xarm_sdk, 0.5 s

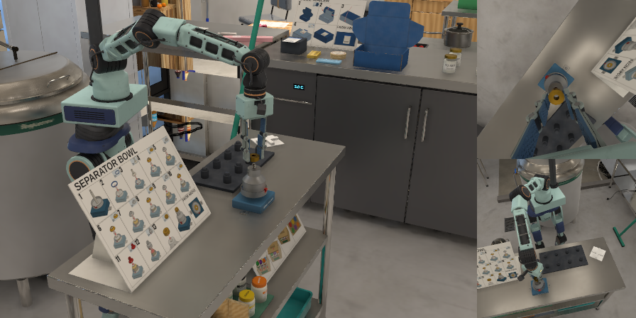R 623 -280 173, -1 0 -100, -75 -66 1, 35. Base. Camera 965 -1818 864, -22 88 -41, 97 24 0
arm.set_servo_cartesian([622.7, -280.3, 172.6, 179.4, 0.4, -48.6])
arm.set_gripper_position(214)
base.move(0.0, 0.0, 0.0)

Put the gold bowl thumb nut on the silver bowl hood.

arm.set_servo_cartesian([624.6, -281.1, 164.8, 179.5, 0.1, -48.6])
arm.set_gripper_position(154)
